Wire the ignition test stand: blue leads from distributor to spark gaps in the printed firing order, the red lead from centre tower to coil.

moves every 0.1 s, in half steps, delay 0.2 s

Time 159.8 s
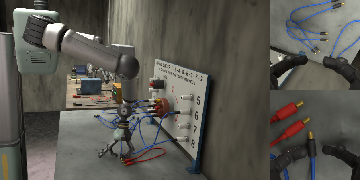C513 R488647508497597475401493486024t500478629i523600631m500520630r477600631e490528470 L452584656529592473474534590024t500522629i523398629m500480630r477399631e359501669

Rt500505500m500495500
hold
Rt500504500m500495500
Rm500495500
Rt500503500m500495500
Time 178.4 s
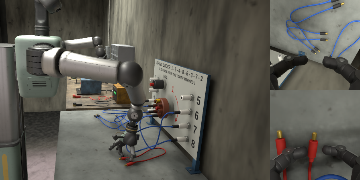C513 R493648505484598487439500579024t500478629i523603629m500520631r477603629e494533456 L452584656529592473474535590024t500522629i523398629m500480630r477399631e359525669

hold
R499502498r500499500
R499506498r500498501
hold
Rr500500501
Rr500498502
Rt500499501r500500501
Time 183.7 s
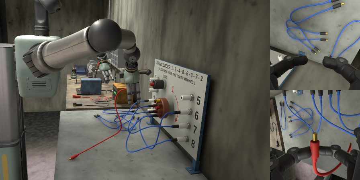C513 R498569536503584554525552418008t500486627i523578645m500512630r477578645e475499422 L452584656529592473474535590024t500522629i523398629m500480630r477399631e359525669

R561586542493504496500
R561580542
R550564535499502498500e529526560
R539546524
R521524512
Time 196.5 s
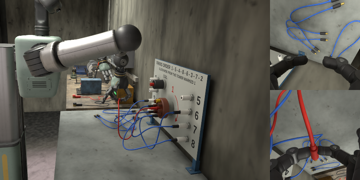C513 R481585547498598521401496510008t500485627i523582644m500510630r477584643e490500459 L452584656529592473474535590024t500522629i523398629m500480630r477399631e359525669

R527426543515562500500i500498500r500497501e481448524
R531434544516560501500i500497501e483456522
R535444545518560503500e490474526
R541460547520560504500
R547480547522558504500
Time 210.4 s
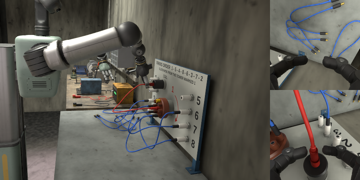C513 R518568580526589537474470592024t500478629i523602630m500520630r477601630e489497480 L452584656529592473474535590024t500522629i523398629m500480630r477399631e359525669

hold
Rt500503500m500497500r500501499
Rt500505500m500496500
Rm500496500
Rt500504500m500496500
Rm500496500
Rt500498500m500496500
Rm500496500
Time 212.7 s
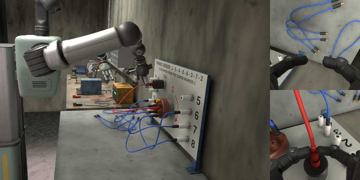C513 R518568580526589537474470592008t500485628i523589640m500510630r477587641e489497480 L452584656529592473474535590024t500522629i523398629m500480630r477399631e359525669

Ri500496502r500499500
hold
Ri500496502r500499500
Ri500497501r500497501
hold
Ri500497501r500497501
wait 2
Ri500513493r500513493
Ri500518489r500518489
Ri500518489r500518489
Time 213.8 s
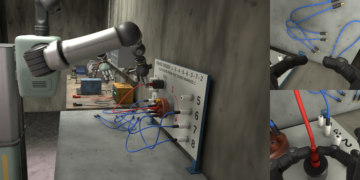C513 R518568580526589537474470592008t500485628i523578645m500510630r477578645e489497480 L452584656529592473474535590024t500522629i523398629m500480630r477399631e359525669

Ri500515489r500515489
Rr500510492
hold
Ri500502498
hold
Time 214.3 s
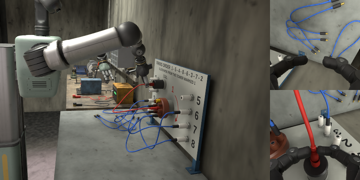C513 R518568580526589537474470592008t500485628i523602630m500510630r477602630e489497480 L452584656529592473474535590024t500522629i523398629m500480630r477399631e359525669

hold
R502498499
R507498498
R513498499
R516498501
R520498502
R522498502
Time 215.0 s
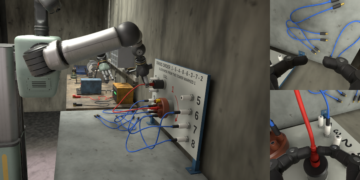C513 R518568580525590537474470592008t500484628i523603628m500510630r477603628e489497480 L451584656529592473474535590024t500522629i523398629m500480630r477399631e359525669

R522498502
hold
hold
R515498500
R509496496
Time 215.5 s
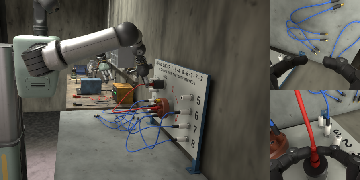C513 R518568580525590537474470592008t500485628i523603628m500510630r477603628e489497481 L451584656529592473474535590024t500522629i523398629m500480630r477399631e360525669

R507496496
hold
R513496498
R517496499
R521496500
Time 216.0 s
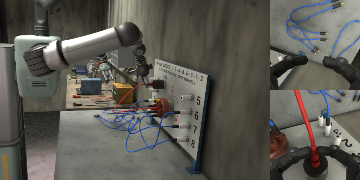C513 R518568580525590537474470592008t500485628i523603628m500510630r477603628e489497480 L452584656529592473474535590024t500522629i523398629m500480630r477399631e360525669

R522498502
R524498503
R527496501
hold
hold
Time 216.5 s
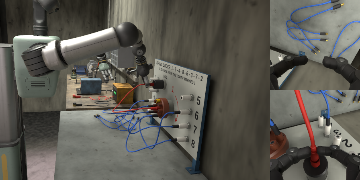C513 R518568580525590536474470592008t500485628i523603628m500510630r477603628e489498481 L451584656529592473474535590024t500522629i523398629m500480630r477399631e360525669

R513498499t500509495m500484490
R501498496500500500500t500500501m500499500
R499498496t500499500m500500501
Rm500501500
Rt500499499
Rm500500499
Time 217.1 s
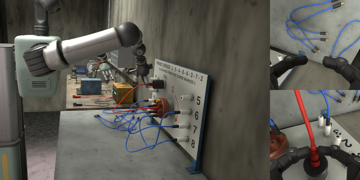C513 R518568580525590537474470592010t500483629i523603628m500511631r477603628e490497480 L452584656529592473474535590024t500522629i523398629m500480630r477399631e360525669

Rt500495500m500504499
Rt500492500m500509499
Rt500494501i500499501m500509500r500499501
Rt500498501m500505501
Rt500501501
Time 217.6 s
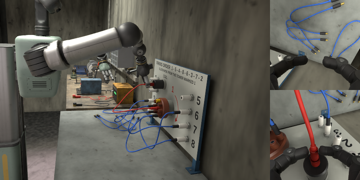C513 R518568580525590536474470592019t500479628i523603628m500516630r477603628e489497480 L452584656529592473474535590024t500522629i523398629m500480630r477399631e359525669

Rt500502500
hold
R497498497t500501500m500499500
R495496496
hold
R497496497
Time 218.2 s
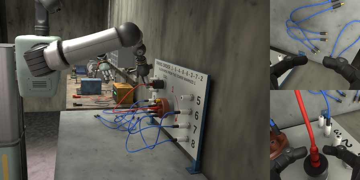C513 R518568580525590536474470592025t500478629i523603629m500520631r477602629e489497480 L452584656529592473474535590024t500522629i523398629m500480630r477399631e359525669

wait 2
Rt500501500m500498500
Rt500504500m500495500
Rm500495500
Rt500504500m500495500
Rt500504500m500495500
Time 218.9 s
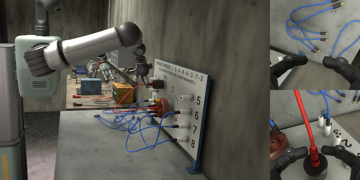C513 R518568580525590536474470592020t500480629i523603629m500517631r477602629e489497480 L452584656529592473474535590024t500522629i523398629m500480630r477399631e359525669

Rm500495500
Rt500498500m500495500
Rt500500499m500499499
Rt500507496i500497502m500489493r500497502
Rt500515491i500494505m500479485r500494505
Rt500519488i500494505m500474479r500494505
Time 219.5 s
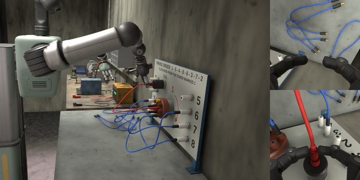C513 R518568580525590536474470592012t500482629i523603629m500511631r477602629e489497480 L452584656529592473474535590024t500522629i523398629m500480630r477399631e359525669

Ri500494505r500494505
Rt500519488i500494505m500473479r500494505
Ri500493505r500493505
Ri500493504m500472478r500493504
Ri500494504r500493504
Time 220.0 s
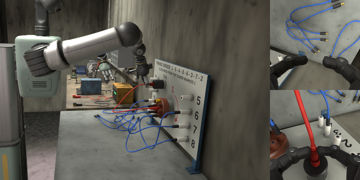C513 R518568580525590536474470592008t500484628i523595635m500510630r477595635e489497480 L452584656529592473474535590024t500522629i523398629m500480630r477399631e359525669

Ri500494504r500493504
Ri500493504r500493504
Ri500497502r500493504
hold
Ri500499500r500496502
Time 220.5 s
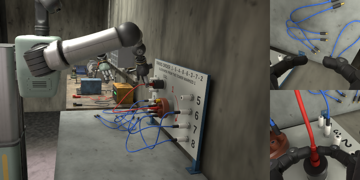C513 R518568580525590536474470592008t500484629i523584643m500510630r477584642e489497480 L452584656529592473474535590024t500522629i523398629m500480630r477399631e359525669

Ri500500499
Ri500508494m500472477r500507496
Ri500517489r500518489
Ri500517488r500518489
Ri500513490r500517487
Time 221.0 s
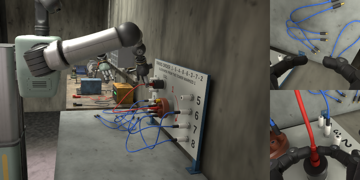C513 R518568580525590536474470592008t500484629i523587640m500510630r477582643e489497480 L452584656529592473474535590024t500522629i523398629m500480630r477399631e359525669

Rr500511491
Ri500505495
Ri500502498
Ri500502498
hold
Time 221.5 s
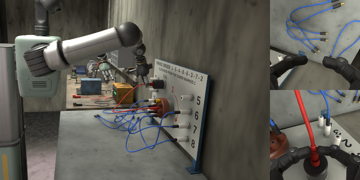C513 R518568580525590536474470592008t500484629i523603629m500510630r477603629e489497480 L452584656529592473474535590024t500522629i523398629m500480630r477399631e359525669

hold
R502498499
R506498500
R512498501
R516498502
R520498504
R522498504
R522498504
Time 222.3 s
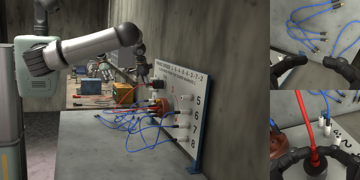C513 R518568580524590536473470592008t500484629i523603629m500510630r477604628e489497481 L451584656529592473474535590024t500522629i523398629m500480630r477399631e359525669

hold
hold
R510498501t500510494i500501499m500484490
R499498498500500500500t500500501i500501500m500499500
R497498497t500499500m500500501
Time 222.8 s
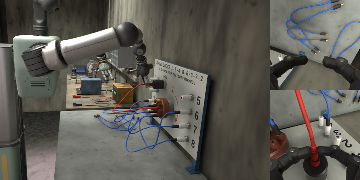C513 R518568580524590536473471592008t500484629i523603629m500510630r477604628e489498481 L451584656529592473474535590024t500522629i523398629m500480630r477399631e360525669

Rt500499500m500501500
Rt500499500i500501500m500501500
Rt500499500
Rt500495500m500505500
Rt500492499m500510499r500499501
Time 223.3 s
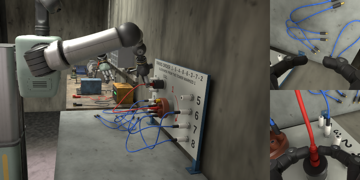C513 R518568580524590536473471592012t500482629i523603629m500512631r477604628e490497481 L452584656529592473474535590024t500522629i523398629m500480630r477399631e359525669

Rt500493500m500508500
Rt500498500m500504500
Rt500502500
hold
R497496495 L502500499
